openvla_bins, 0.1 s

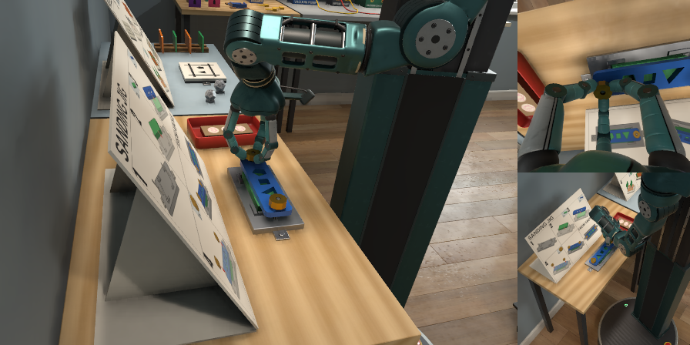R -12 -38 800, -9 86 51, -39 44 -81, 21, tips 0 -20 151, 16 9 150, -15 9 151. Base. Camera 432, 9 -86 -51

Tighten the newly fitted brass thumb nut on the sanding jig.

128 128 128 128 131 130 7 128 114 134 142 137 137 113 137 138 128 128 128
